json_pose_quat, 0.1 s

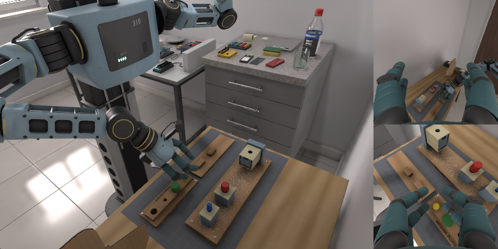R 448 -149 68, 41 48 -78, 76 -65 0, 26, tips 18 -21 131, 19 21 131, -19 21 131, -19 -21 131. L 342 116 515, 60 -79 -9, -80 -61 4, 112, tips 19 66 131, 19 -66 131, -19 -66 131, -19 66 131. Base. Camera 748 -482 534, -53 61 -59, 79 61 -7
{"right": {"position": [0.448, -0.149, 0.068], "rotation": [0.140, -0.855, -0.397, -0.304], "gripper": 0.026, "thumb": [0.018, -0.021, 0.131], "index": [0.019, 0.021, 0.131], "middle": [-0.019, 0.021, 0.131], "ring": [-0.019, -0.021, 0.131]}, "left": {"position": [0.342, 0.116, 0.515], "rotation": [0.311, 0.667, -0.317, 0.598], "gripper": 0.112, "thumb": [0.019, 0.066, 0.131], "index": [0.019, -0.066, 0.131], "middle": [-0.019, -0.066, 0.131], "ring": [-0.019, 0.066, 0.131]}, "base": [0.000, 0.000, 0.000]}

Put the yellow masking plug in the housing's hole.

{"right": {"position": [0.449, -0.149, 0.058]}}
